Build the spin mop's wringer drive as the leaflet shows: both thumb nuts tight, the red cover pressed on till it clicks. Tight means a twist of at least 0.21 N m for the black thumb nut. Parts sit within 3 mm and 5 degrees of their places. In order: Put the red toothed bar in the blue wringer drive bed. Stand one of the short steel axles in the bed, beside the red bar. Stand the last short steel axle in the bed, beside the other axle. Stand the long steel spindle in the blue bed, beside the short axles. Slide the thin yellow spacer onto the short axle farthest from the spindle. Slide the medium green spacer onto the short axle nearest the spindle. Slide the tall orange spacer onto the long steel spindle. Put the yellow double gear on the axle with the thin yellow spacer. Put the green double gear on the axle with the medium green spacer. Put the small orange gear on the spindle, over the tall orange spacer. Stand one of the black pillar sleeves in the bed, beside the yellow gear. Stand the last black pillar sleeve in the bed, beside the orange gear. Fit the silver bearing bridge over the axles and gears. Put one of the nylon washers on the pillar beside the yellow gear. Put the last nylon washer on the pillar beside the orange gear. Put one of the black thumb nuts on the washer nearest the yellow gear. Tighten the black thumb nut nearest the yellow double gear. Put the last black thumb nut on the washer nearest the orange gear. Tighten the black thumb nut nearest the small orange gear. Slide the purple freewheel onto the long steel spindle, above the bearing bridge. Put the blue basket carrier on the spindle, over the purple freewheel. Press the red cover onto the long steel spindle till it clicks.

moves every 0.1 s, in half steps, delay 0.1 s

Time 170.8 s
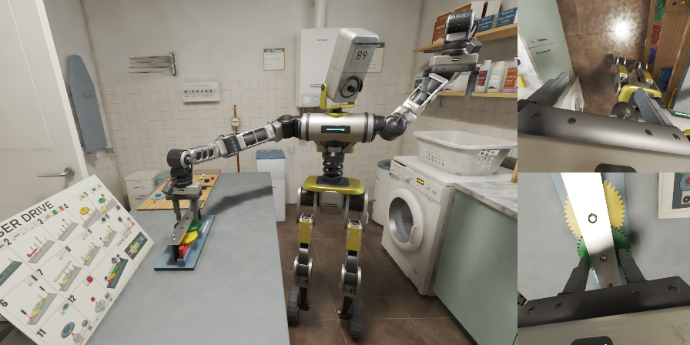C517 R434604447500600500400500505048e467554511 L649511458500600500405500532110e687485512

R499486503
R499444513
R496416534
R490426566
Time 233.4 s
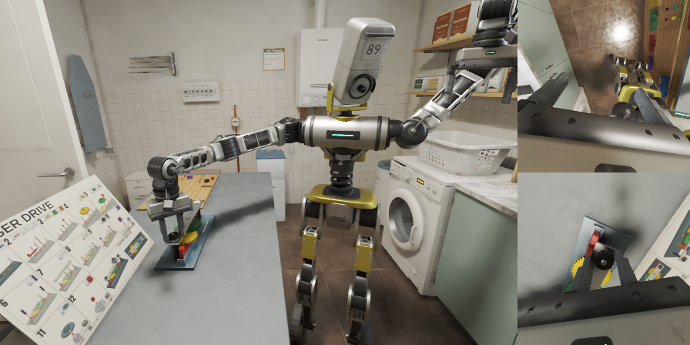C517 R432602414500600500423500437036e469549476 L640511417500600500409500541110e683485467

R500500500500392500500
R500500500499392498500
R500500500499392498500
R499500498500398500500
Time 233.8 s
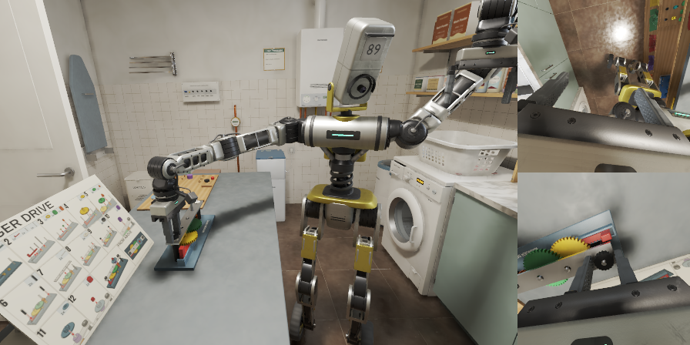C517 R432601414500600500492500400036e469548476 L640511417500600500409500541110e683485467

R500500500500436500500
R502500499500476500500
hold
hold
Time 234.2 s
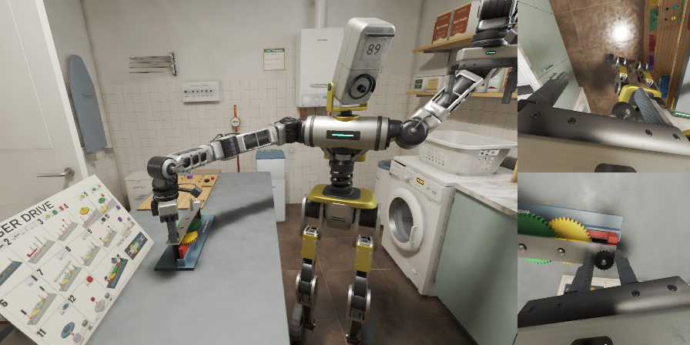C517 R432601414500600500531500405036e469548476 L640511417500600500409500541110e683485467

hold
hold
R500500500500500500464
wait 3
R500500500500524500500
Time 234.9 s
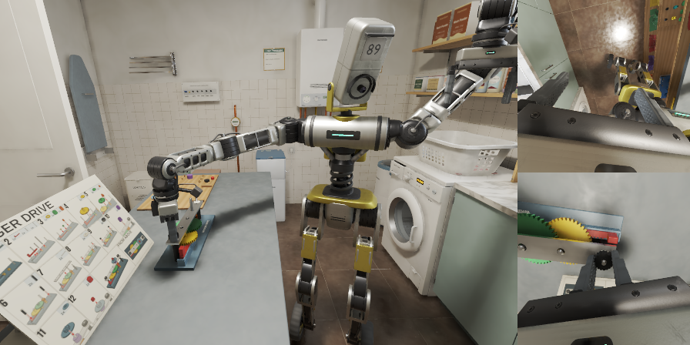C517 R432601414500600500531500405026e469548476 L640511417500600500409500541110e683485467

R500500500500566500500
R500500500500596500500e502510496
R500500500500606500500
R500500500500608500500
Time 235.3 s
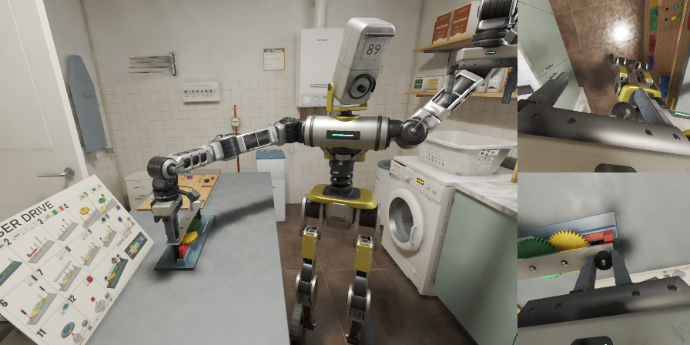C517 R432601414500600500490500401026e469549476 L640511417500600500409500541110e683485467

R500500500500608500500
R500500500500606500500
R500500500500606500500
R500500500500608500500
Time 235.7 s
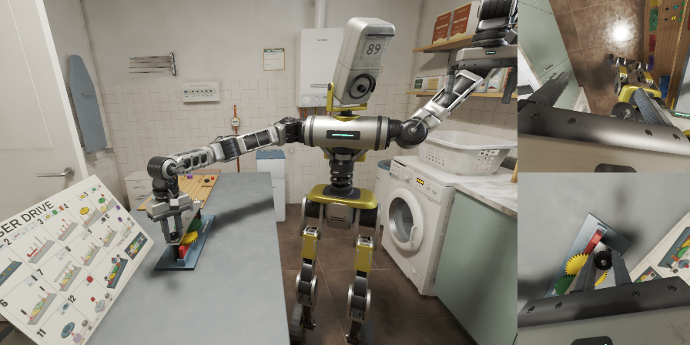C517 R432602414500600500422500438026e469550476 L640511417500600500409500541110e683485467

R500500500500608500500
R500500500500606500500
R500500500500606500500
R500500500500608500500
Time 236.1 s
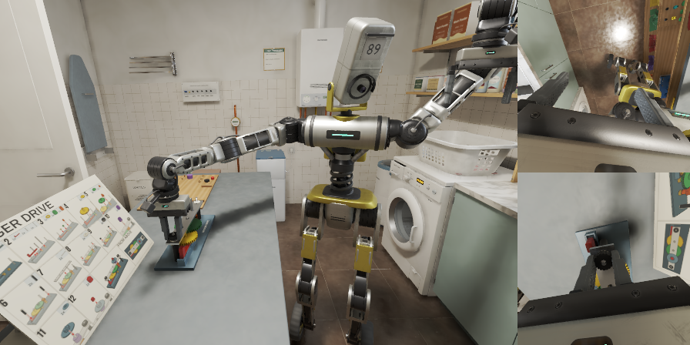C517 R432602414500600500401500512026e470550476 L640511417500600500409500541110e683485467

R500500500500608500500
R500500500500608500500
R500500500500608500500
R500500500500602500500
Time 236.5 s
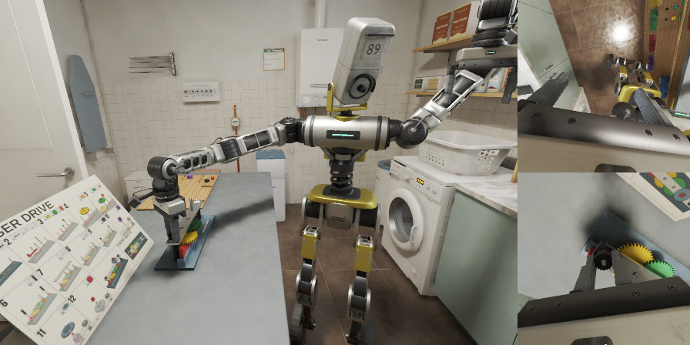C517 R432602414500600500439500580026e470551476 L640511417500600500409500541110e683485467

R500500500500590500500
R500500500500584500500
R500500500500582500500
R500500500500582500500
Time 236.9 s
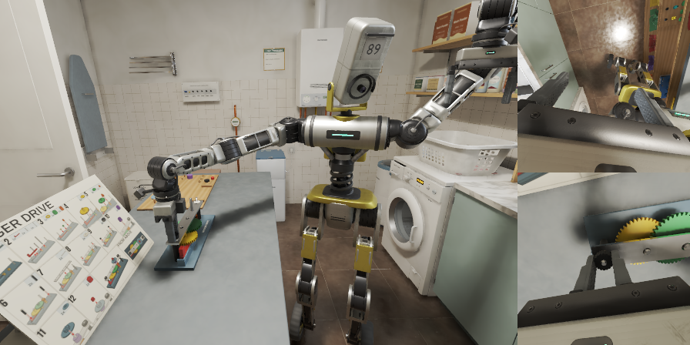C517 R432602414500600500504500600026e470551476 L640511417500600500409500541110e683485467

R500500500500584500500
R500500500500584500500
R500500500500584500500
R500500500500568500500
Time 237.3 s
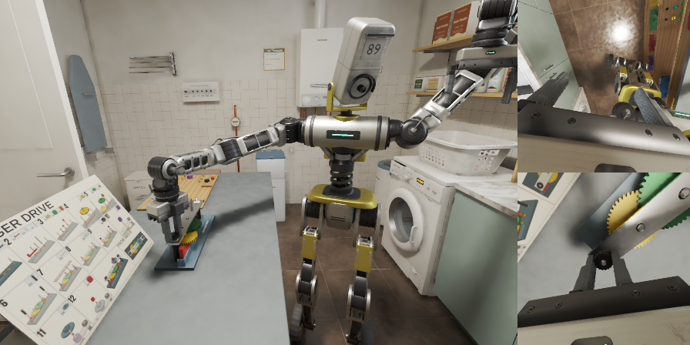C517 R432602414500600500558500581027e470551476 L640511417500600500409500541110e683485467

R500500500500536500500
hold
hold
R500500500499530498500
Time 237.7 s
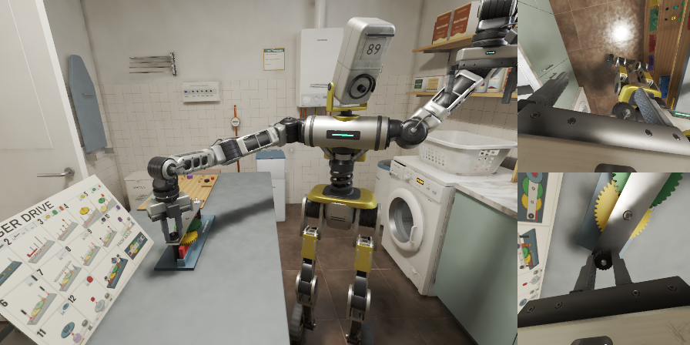C517 R432602414500600500580500560026e470552476 L640511417500600500409500541110e683485467

R500500500499560498500
R500500500500572500500
R500500500502568499500
R500500500500544500500
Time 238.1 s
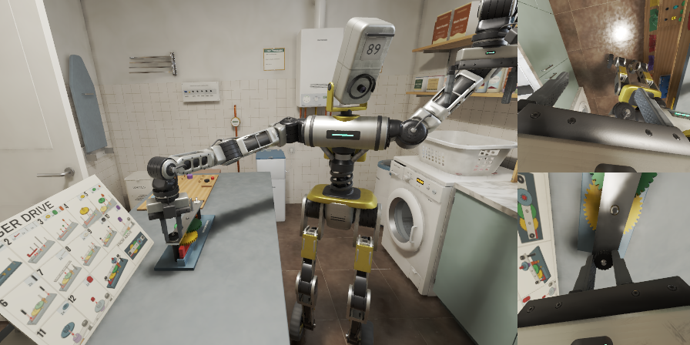C517 R432602414500600500595500532027e470552476 L640511417500600500409500541110e683485467

R500500500500518500500
hold
hold
R500500500500502500516
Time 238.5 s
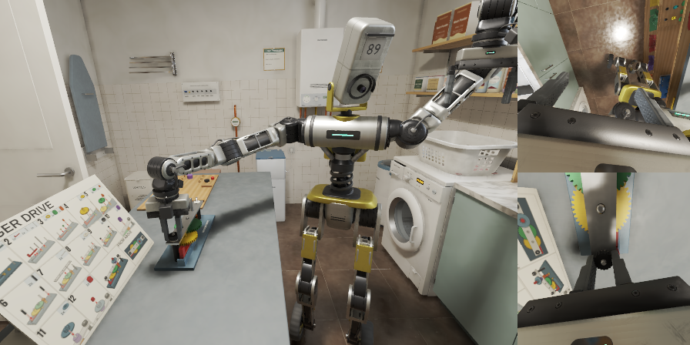C517 R432602414500600500599500513026e470552475 L640511417500600500409500541110e683485467

hold
hold
hold
R499492503
R498460516500494500500e489498517
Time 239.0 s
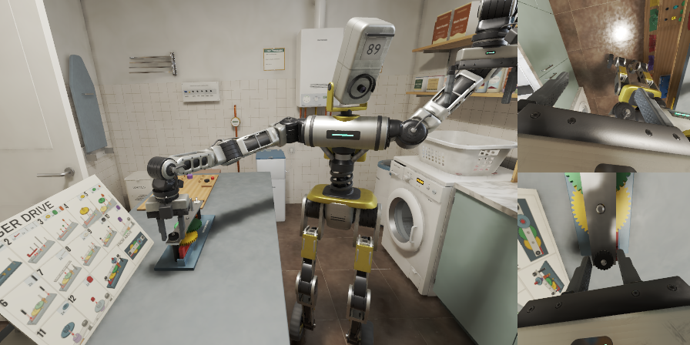C517 R432602414500600500599500512042e470552475 L640511417500600500409500541110e683485467

R498428534500488500500
R497434566500480500500
R496458593500474500500
R494480609502472499500
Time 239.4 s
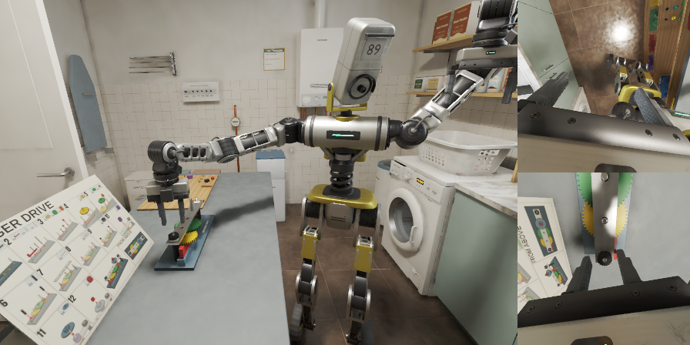C517 R432590422500600499598500520042e465551484 L640511417500600500409500541110e683485467

R494488611502470499500
R495492610502470499500
R496494612501470497500
R495496613501470497500
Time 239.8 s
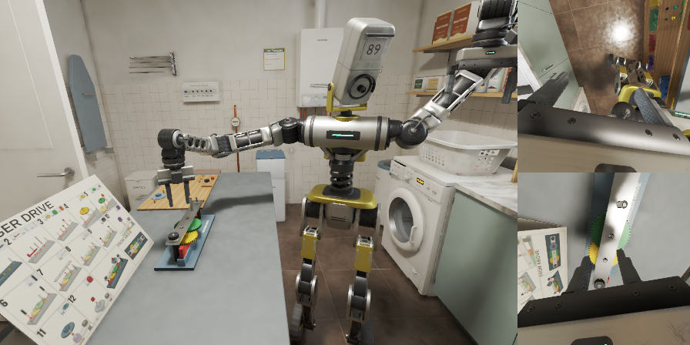C517 R431587445499600500591501541042e459553508 L640511417500600500409500541110e683485467

R495498613501470497500
R495500610502468499500
R495500610500470500500
R495500610500470500500
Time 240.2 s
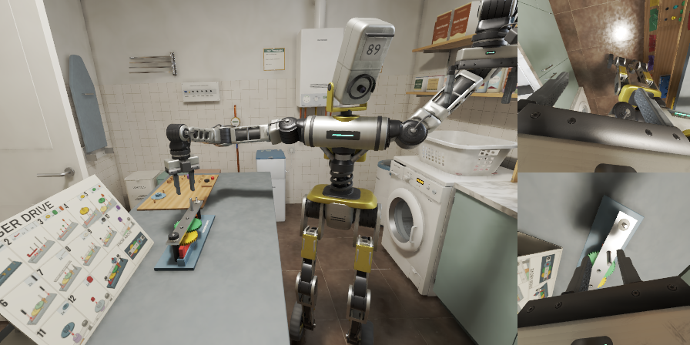C517 R430586469500600500580500560042e460545533 L640511417500600500409500541110e683485467

R494500611501470497500
R495500610501470497500
R495500610500470500500e552438569
R495500610500470500500
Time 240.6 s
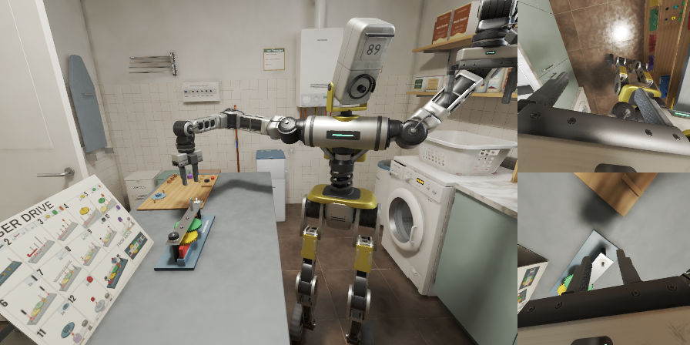C517 R429586493500600500564500577042e468528553 L640511417500600500409500541110e683485467

R494500611500470500500
R494500611500470500500
R495500610500470500500
R494498609502470499500e543490537
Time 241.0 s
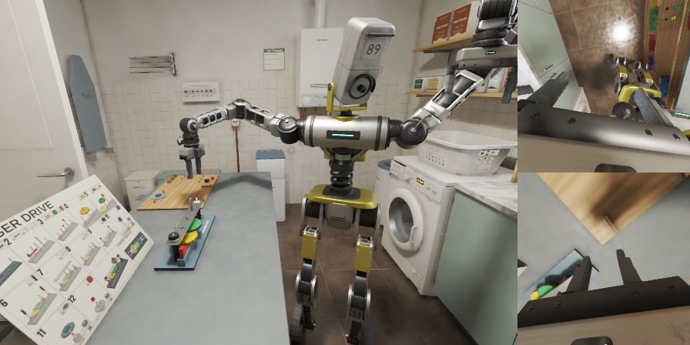C517 R428586517500600500546500589042e480519565 L640511417500600500409500541110e683485467

R492500610502470499500e542498535
R490502609500470500500e536502529
R487502609500470500500e531506525
R480506608500472500500
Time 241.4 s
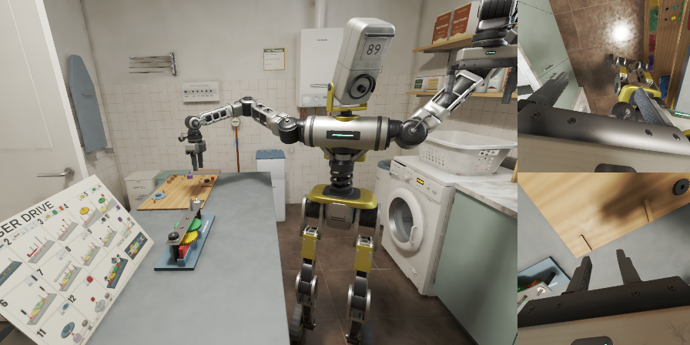C517 R426586540500600500525500597042e489518572 L640511417500600500409500541110e683485467

R474510607503474501500
R478516605503472501500
R486522604500472500500
R495532603500472500500
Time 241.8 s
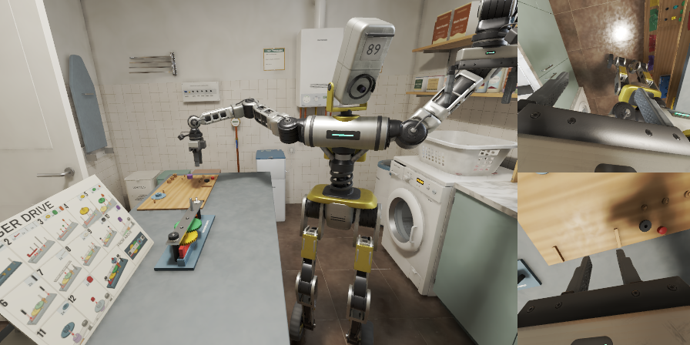C517 R422588564500600500505500600042e491521575 L640511417500600500409500541110e683485467

R504544598501472502500e503534512
R508564583501472502500e503544512
R512578563503478501500e502548511
R511578536502486499500e499536503
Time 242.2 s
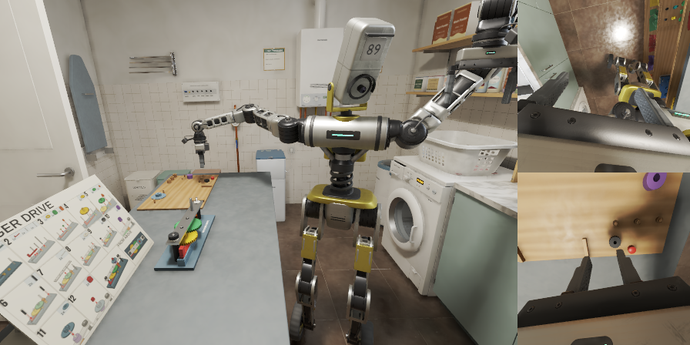C517 R422598584500600499484501599042e492528577 L640511417500600500409500541110e683485467

R509566513e498530501
R505538504e500516500
hold
R500500500
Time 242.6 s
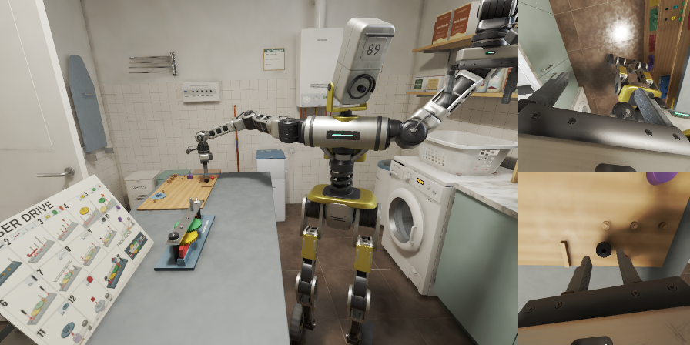C517 R424612589500600500478500598042e492535578 L640511417500600500409500541110e683485467

R500500500
R500504500
R502520499
R502536499
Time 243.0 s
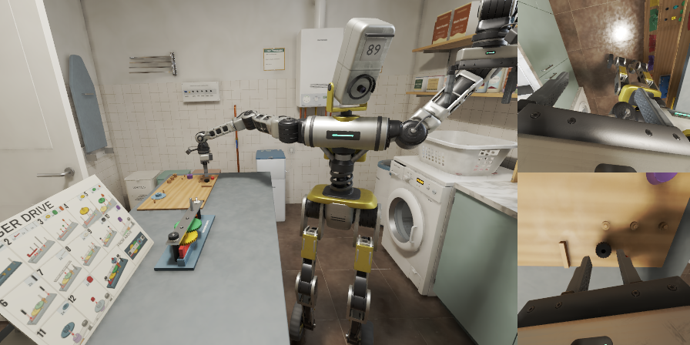C517 R424612589501600500478500598042e491535578 L640511417500600500409500541110e683485467

R501540497
R499532498
R500520500
R500512500
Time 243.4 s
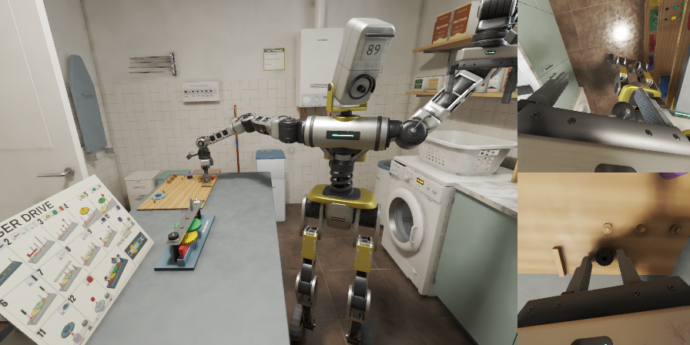C517 R424620589501600500478500598042e490538577 L640511417500600500409500541110e683485467

R500506500
hold
hold
R500500500501500502460
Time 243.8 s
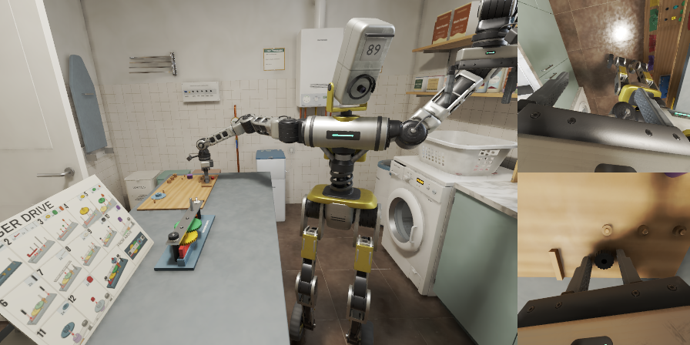C517 R424621589501600500478500598042e490539577 L640511417500600500409500541110e683485467

R500500500501500502460
R500500500500500500473
hold
R500496500
R502478499
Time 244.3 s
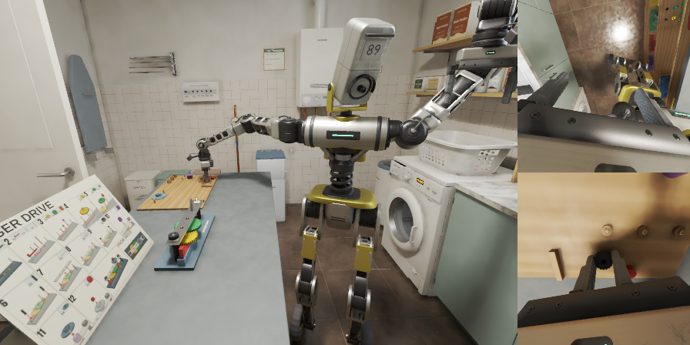C517 R424621589500600500478500598026e490539577 L640511417500600500409500541110e683485467

R502456499500496500500
R495428492500476500500
R486410478499454498500
R482414454499434498500e503474498
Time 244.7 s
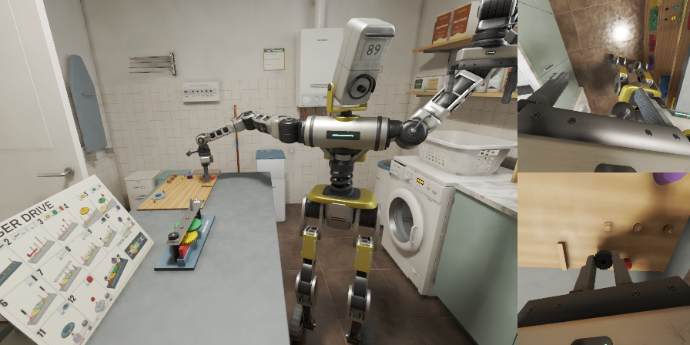C517 R424612588500600501471499596026e491534578 L640511417500600500409500541110e683485467

R485432429500418500500e502482499
R490452411500412500500e497480495
R497468400499412498500e492482491
R505478394497412499500e494492494
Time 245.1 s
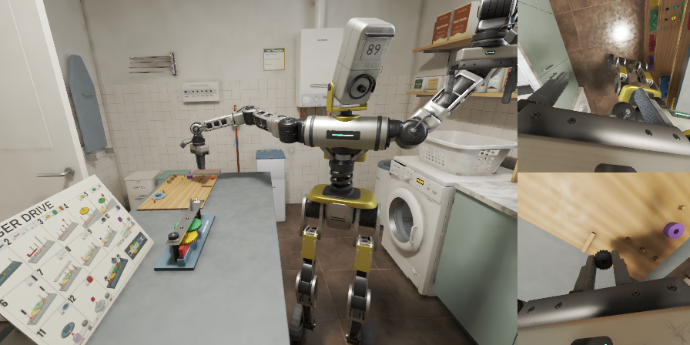C517 R421597575500600501425499566026e492529577 L640511417500600500409500541110e683485467

R514484393497414499500e495498496
R526490393500416500500e495496496
R532494391500418500500e492500495
R536496393500418500500e488504493
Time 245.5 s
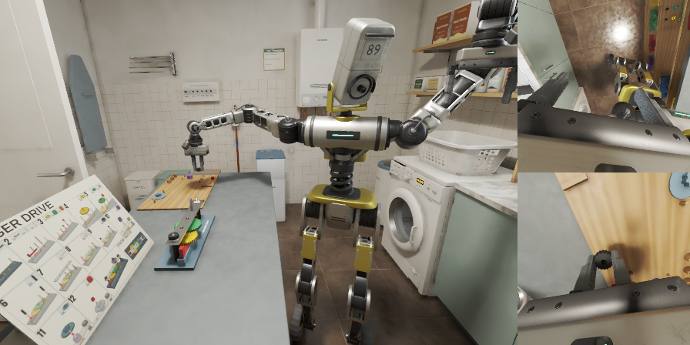C517 R424593552500600500400500507026e490527576 L640511417500600500409500541110e683485467

R534498394499418498500e483506489
R525500395499416498500e469510477
R516500396499414498500e459516470
R512500397499412498500
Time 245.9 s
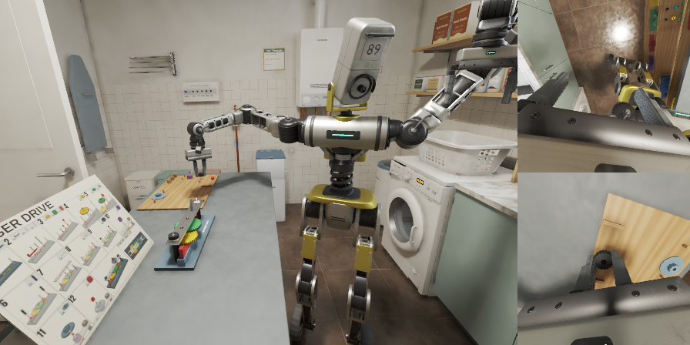C517 R430593529500600500415500447026e486528573 L640511417500600500409500541110e683485467

R509500396500412500500
R511502395500414500500
R512502397500414500500
R510502398497412499500
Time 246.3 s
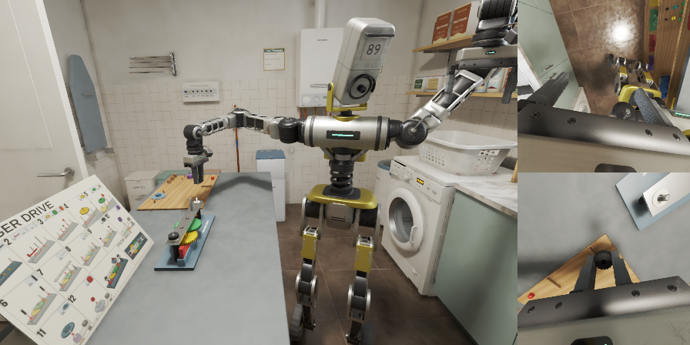C517 R433593506500600501465501406026e476532563 L640511417500600500409500541110e683485467

R509504399497416499500
R510508408500434500500
R509510422500454500500
R505506456498476501500
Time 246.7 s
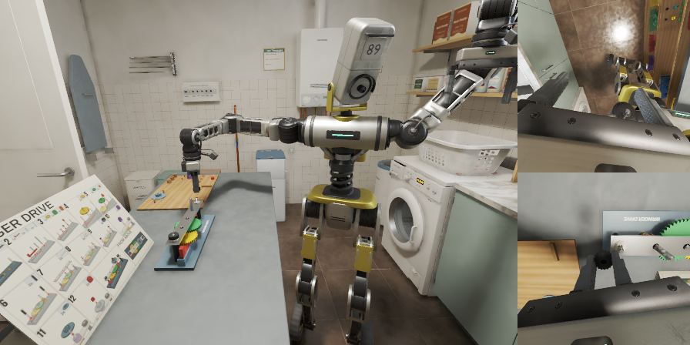C517 R435594485500600500524500403026e466537550 L640511417500600500409500541110e683485468

hold
R500500500
hold
hold
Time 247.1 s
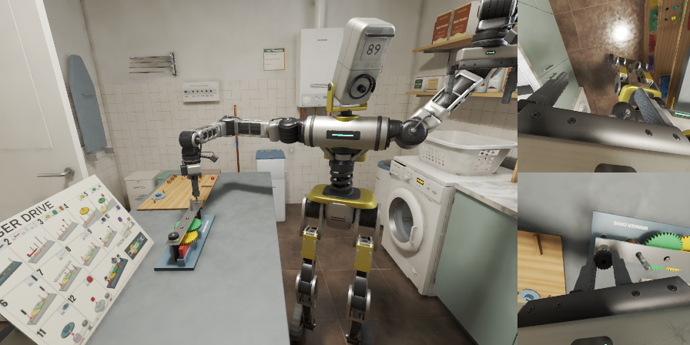C517 R435595479500600499534499406026e464538546 L640511418500600500409500541110e683485467

hold
R500506500
R500512500
R500514500
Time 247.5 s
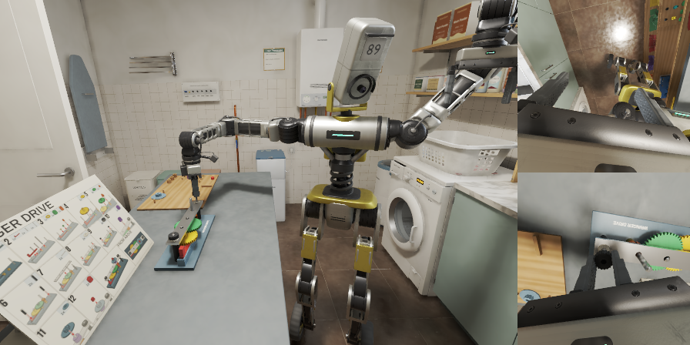C517 R435595479500600499534499406026e464538546 L640511417500600500409500541110e683485467

R500512500
R500512500
R500512500
R500510500
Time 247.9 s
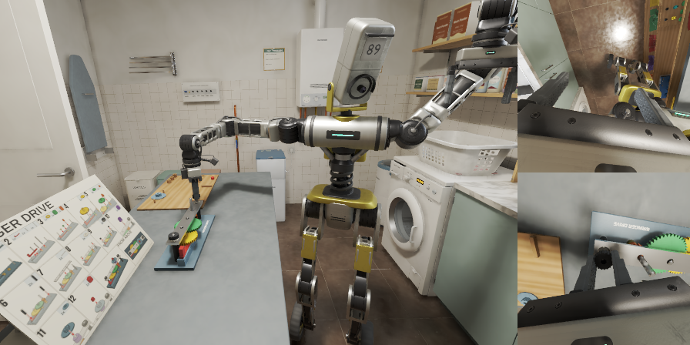C517 R435598479500600499534499406026e464539545 L640511417500600500409500541110e683485467

R500508500
R500508500
R500506500
hold
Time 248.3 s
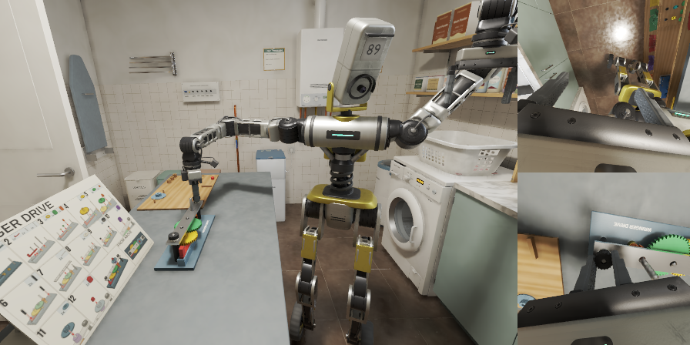C517 R435600479500600499534499406026e464539545 L640511417500600500409500541110e683485467

hold
R503502501502544499500
R503502501502588499500
R503502501500604500500
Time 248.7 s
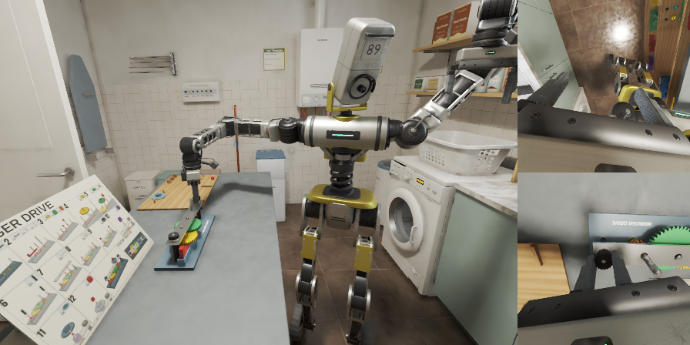C517 R435600479500600500513500401026e464539545 L640511417500600500409500541110e683485467

R502502499502606499500
R502502499502608499500
R502502499500608500500
R502502499500606500500
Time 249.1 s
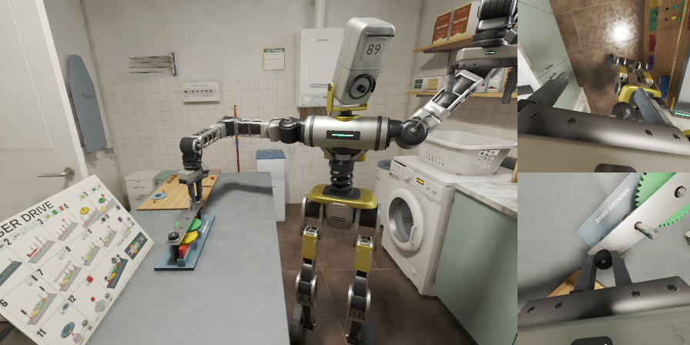C517 R435600479500600500438500421026e464539545 L640511418500600500409500541110e683485467

R502502499500606500500
R502502499500606500500
R502502499500608500500
R502502499500608500500
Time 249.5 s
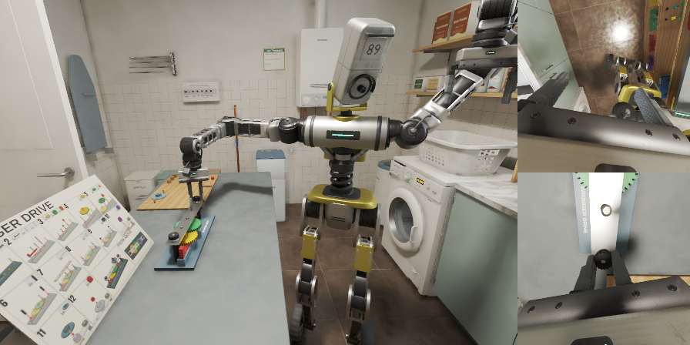C517 R435600479500600500401500488026e464539545 L640511417500600500409500541110e683485467

R502502499500606500500
R502502499500606500500
R502502499500606500500
R500502500500606500500
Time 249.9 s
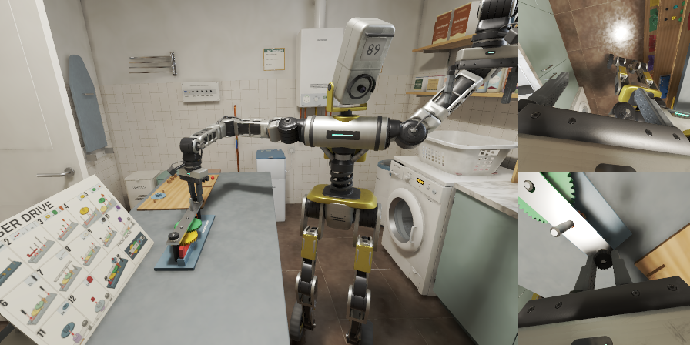C517 R435600479500600500422500562026e464538545 L640511417500600500409500541110e683485467

R500502500500608500500
R500502500500608500500
R500502500500606500500
R500502500500606500500
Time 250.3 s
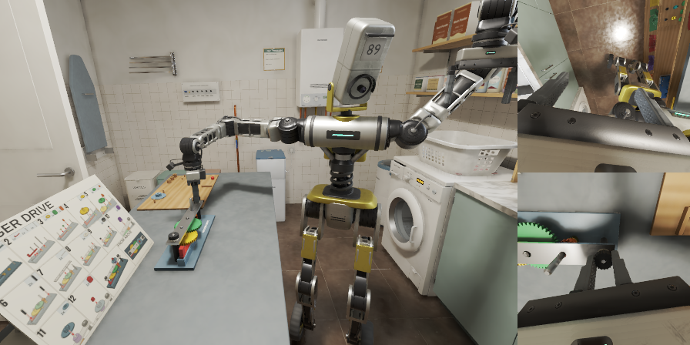C517 R436600479500600500489500599026e464538545 L640511417500600500409500541110e683485467

R500502500500608500500
R500502500500608500500
R500502500500606500500
R500502500500606500500
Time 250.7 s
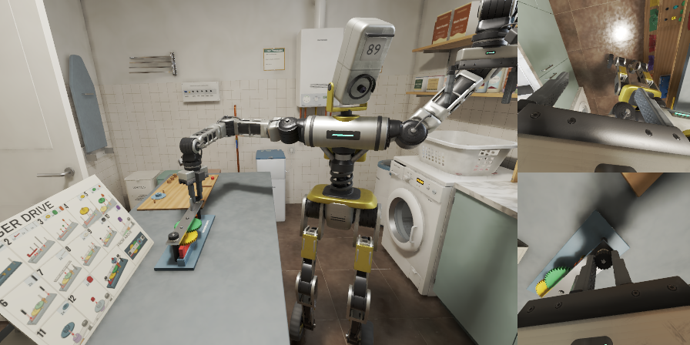C517 R435600479500600500563500577026e464538545 L640511417500600500409500541110e683485467

R500502500500608500500e501508502 Le501500502
R500502500500608500500
R500502500500606500500
R501502502500566500500
